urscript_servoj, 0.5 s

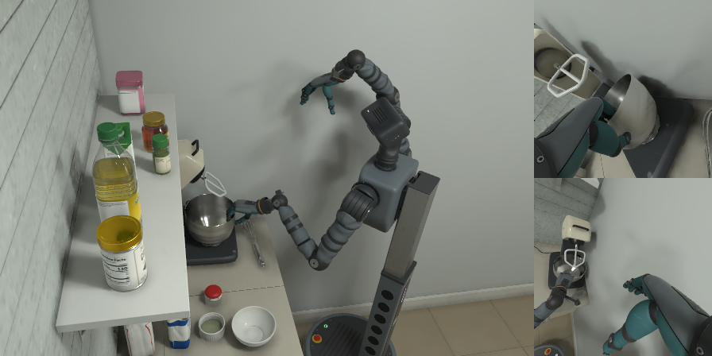R joints 163 -6 -97 42 -57 109 -129, 320 54 641, 0 0 -100, 100 0 0, 96, tips 15 -12 123, 21 106 124, 4 106 125, -13 107 122, -28 104 102. L joints 12 14 -6 116 -15 -73 17, 513 264 151, 33 29 -90, -90 -19 -39, 2, tips 15 -37 123, 17 -55 124, 5 -54 122, -12 -55 121, -28 -61 109. Torso joints 770. Camera -338 1407 1422, 43 -68 -59, -82 -56 6
servoj([2.8515, -0.1021, -1.7011, 0.7356, -0.9908, 1.9026, -2.2473]) # right
rq_move(0) # right
set_thumb([0.015, -0.012, 0.123]) # right
set_index([0.021, 0.106, 0.124]) # right
set_middle([0.004, 0.106, 0.125]) # right
set_ring([-0.013, 0.107, 0.122]) # right
set_little([-0.028, 0.104, 0.102]) # right
servoj([0.2120, 0.2388, -0.1045, 2.0218, -0.2669, -1.2786, 0.3052]) # left
rq_move(249) # left
set_thumb([0.015, -0.037, 0.123]) # left
set_index([0.017, -0.055, 0.124]) # left
set_middle([0.005, -0.054, 0.122]) # left
set_ring([-0.012, -0.055, 0.121]) # left
set_little([-0.028, -0.061, 0.109]) # left
set_torso([0.770])

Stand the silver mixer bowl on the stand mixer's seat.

servoj([2.8514, -0.1026, -1.7012, 0.7348, -0.9908, 1.9030, -2.2476]) # right
servoj([0.2060, 0.2386, -0.1066, 2.0222, -0.2733, -1.2714, 0.3087]) # left
rq_move(199) # left
set_thumb([0.015, -0.029, 0.124]) # left
set_index([0.020, -0.069, 0.125]) # left
set_middle([0.004, -0.064, 0.125]) # left
set_ring([-0.012, -0.064, 0.121]) # left
set_little([-0.028, -0.068, 0.109]) # left
